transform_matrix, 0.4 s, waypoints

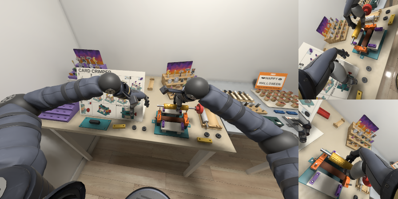R 526 -32 137, 0 -1 -100, 99 16 0, 21, tips 15 29 124, 24 65 125, 6 65 125, -10 42 56, -22 42 51. L 459 157 139, -1 1 -100, -86 52 2, 84, tips 15 3 124, 24 -96 125, 6 -97 125, -10 -40 66, -21 -39 59. Base. Camera 131 21 522, 72 18 -67, 25 -97 0
right matrix: -0.155 0.988 -0.001 0.526 0.988 0.155 -0.008 -0.032 -0.008 -0.003 -1.000 0.137; gripper: 0.021; thumb: 0.015 0.029 0.124; index: 0.024 0.065 0.125; middle: 0.006 0.065 0.125; ring: -0.010 0.042 0.056; little: -0.022 0.042 0.051
left matrix: -0.516 -0.856 -0.015 0.459 -0.857 0.516 0.005 0.157 0.003 0.015 -1.000 0.139; gripper: 0.084; thumb: 0.015 0.003 0.124; index: 0.024 -0.096 0.125; middle: 0.006 -0.097 0.125; ring: -0.010 -0.040 0.066; little: -0.021 -0.039 0.059
base: 0.000 0.000 0.000

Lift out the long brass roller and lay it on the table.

right matrix: -0.381 0.925 0.021 0.613 0.924 0.381 -0.038 -0.070 -0.043 0.005 -0.999 0.141; gripper: 0.006; thumb: 0.018 0.059 0.112; index: 0.022 0.050 0.120; middle: 0.005 0.052 0.118; little: -0.021 0.041 0.052
left matrix: 0.038 -0.999 0.000 0.498 -0.999 -0.038 0.001 0.065 -0.001 0.000 -1.000 0.138; gripper: 0.085; index: 0.024 -0.097 0.125; little: -0.021 -0.040 0.059
